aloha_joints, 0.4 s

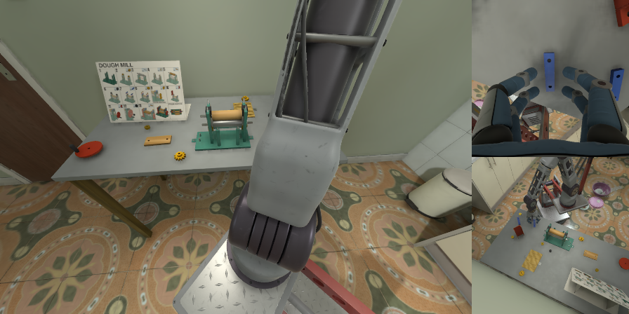R joints 73 19 125 0 36 35, 438 -413 46, 0 0 -100, -31 -95 0, 39, tips 18 -28 146, 18 27 147, -18 28 147, -18 -28 147. Torso joints 308. Base. Head -51 47. Camera 291 128 480, 43 -53 -73, -78 -62 0
[1.275, 0.333, 2.174, 0.004, 0.635, 0.606, 0.31, 0.018, -0.028, 0.146, 0.018, 0.027, 0.147, -0.018, 0.028, 0.147, -0.018, -0.028, 0.147, 0.308, 0.000, 0.000, 0.000, -0.898, 0.817]

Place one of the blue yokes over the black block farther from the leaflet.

[1.276, 0.347, 2.180, 0.003, 0.615, 0.599, 0.31, 0.018, -0.028, 0.146, 0.018, 0.027, 0.147, -0.018, 0.028, 0.147, -0.018, -0.028, 0.147, 0.308, 0.000, 0.000, 0.000, -0.895, 0.817]
